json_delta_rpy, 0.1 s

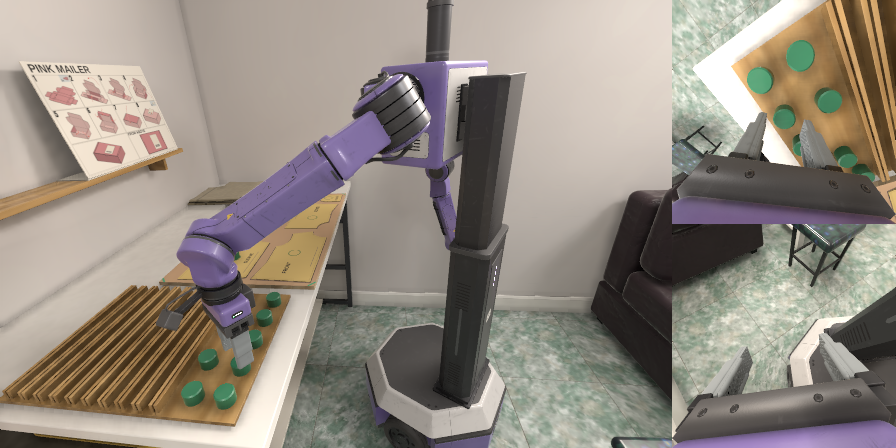R -79 -293 466, -65 14 -75, -1 98 19, 94. L 101 715 857, 0 0 -100, 98 -18 0, 48. Base. Camera -329 927 1286, 58 -70 -41, -79 -62 -7

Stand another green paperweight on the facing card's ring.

{"left": {"position": {"x": 0.1, "y": 0.1, "z": -8.1}}}
